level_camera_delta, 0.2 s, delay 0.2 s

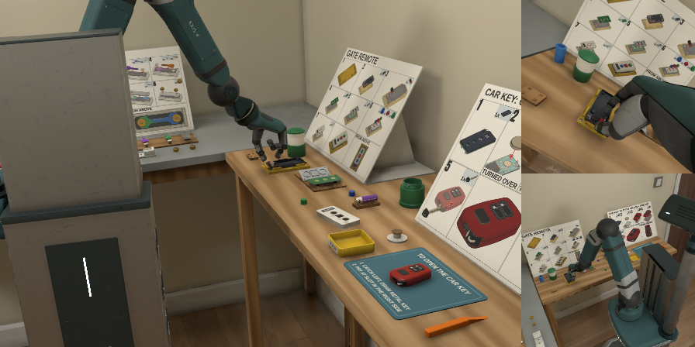R -5 470 1522, -2 97 22, 96 -4 26, 11, tips 15 28 124, 16 65 125, 7 44 74. Base. Camera 514, -2 32 95, 100 7 0

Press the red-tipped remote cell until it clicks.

R500509502500499500501t500500500i500500500m500500500 B500500500
